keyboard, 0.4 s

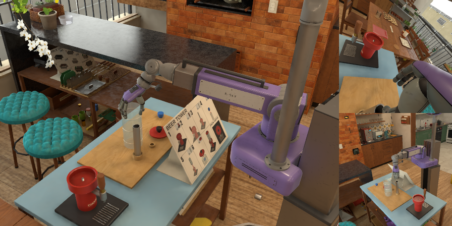R -156 813 1242, 0 100 -1, -92 0 -39, 55, tips 15 13 122, 21 82 123, 4 83 123, -13 82 119, -27 84 106. Base. Camera 1096, 0 54 84, 100 -1 0

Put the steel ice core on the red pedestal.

> d11 f18 w18 q4
